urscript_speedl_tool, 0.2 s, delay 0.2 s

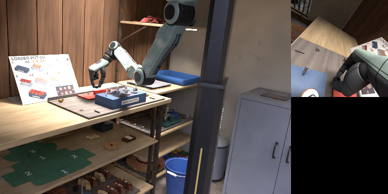R -272 404 1737, 0 100 0, -87 0 -49, 6, tips 20 39 148, 21 75 150, 8 54 76, -13 52 67. Base. Camera 528, 2 25 97, 100 -8 0

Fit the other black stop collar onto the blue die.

speedl(in_tool([0.061, -0.029, -0.094, 0.00, -0.01, 0.67]), a=5)
rq_move(255)
set_thumb([0.000, 0.000, 0.000])
set_index([0.000, 0.000, 0.000])
set_middle([0.000, 0.000, 0.000])
set_ring([0.000, 0.000, 0.000])
set_base([0.000, 0.000, 0.00])
